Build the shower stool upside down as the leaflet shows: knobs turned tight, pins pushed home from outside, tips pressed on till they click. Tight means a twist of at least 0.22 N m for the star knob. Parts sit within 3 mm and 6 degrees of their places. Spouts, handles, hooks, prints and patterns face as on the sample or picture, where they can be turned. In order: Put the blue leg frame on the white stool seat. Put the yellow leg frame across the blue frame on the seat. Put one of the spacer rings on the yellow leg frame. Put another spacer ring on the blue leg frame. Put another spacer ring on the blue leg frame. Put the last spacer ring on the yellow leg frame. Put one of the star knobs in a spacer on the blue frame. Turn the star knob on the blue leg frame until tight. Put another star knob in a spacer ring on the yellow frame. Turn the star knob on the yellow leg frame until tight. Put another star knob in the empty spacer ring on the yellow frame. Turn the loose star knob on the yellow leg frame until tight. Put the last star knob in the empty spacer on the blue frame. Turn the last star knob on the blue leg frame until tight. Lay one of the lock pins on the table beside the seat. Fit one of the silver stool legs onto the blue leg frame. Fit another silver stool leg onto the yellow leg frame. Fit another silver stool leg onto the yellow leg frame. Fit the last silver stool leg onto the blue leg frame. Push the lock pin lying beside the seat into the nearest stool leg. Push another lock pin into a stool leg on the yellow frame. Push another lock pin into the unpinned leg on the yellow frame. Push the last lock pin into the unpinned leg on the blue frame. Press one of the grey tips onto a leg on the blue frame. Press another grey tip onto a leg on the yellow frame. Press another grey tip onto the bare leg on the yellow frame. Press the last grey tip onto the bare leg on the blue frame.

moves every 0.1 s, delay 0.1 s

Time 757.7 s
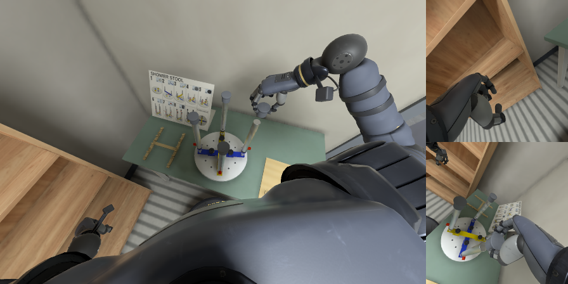C562 R540595332500600500406500533027t515525624i524566625m505569625r490543556l478542551e616588286 L384673242500600500594500467014t517473606i517433608m506456574r490460566l479461560e419599158 E480562

hold
hold
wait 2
R499511500500499500500
R498520499500499499500
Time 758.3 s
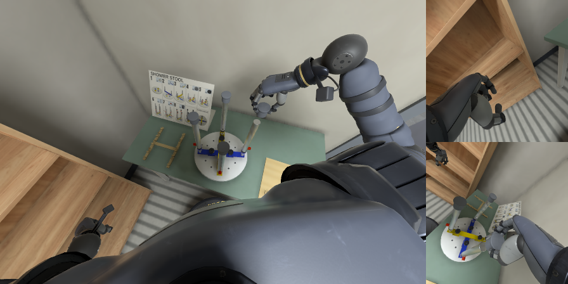C562 R540595333500600500406500533027t515525624i524566625m505569625r490543556l478542551e616589285 L384673242500600500594500467014t517473606i517433608m506456574r490460566l479461560e419599158 E480562

R498524499
R499523499
R500518499
R500512500t503540483
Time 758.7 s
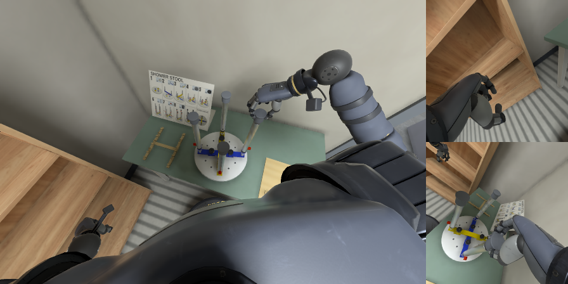C562 R539604332500600500405501533027t515525624i524566625m505569625r490543556l478542551e615593282 L384673242500600500594500467014t517473606i517433608m506456574r490460566l479461560e419599158 E480562

R500510500
R500509500
R500506500
hold
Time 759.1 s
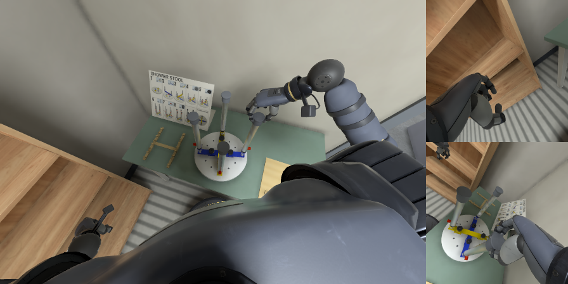C562 R539608332500600500405500533027t514525624i524566625m505569625r490543556l478542551e615595279 L384673242500600500594500467014t517473606i517433608m506456574r490460566l479461560e419599158 E480562

hold
hold
R500507500
R500513499
R500514499500500501500
